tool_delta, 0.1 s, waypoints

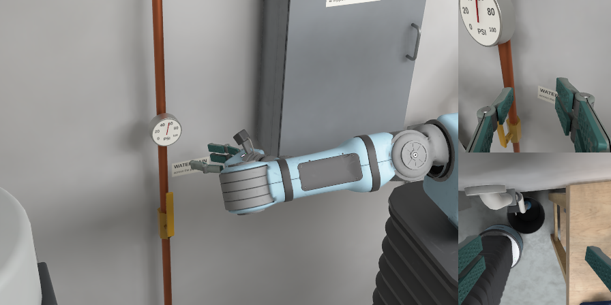R 764 878 1685, 0 100 0, 96 0 29, 120. L -35 834 1325, -74 26 62, 64 -3 77, 55. Camera 2004, 1 52 85, 100 -2 0

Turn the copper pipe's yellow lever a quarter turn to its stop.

R500500500500500500500 L439452513482516503500
